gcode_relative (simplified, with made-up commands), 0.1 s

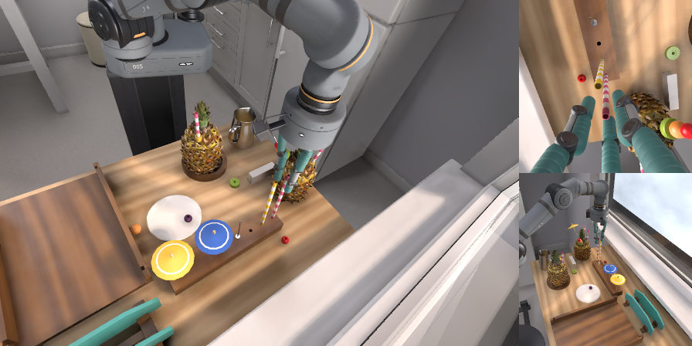R 619 225 202, 0 0 -100, -71 -71 0, 26. Base. Camera 899 -20 638, -55 34 -77, 36 92 15

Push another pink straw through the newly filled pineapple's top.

G91 G1 X0.0 Y-0.3 Z-0.3
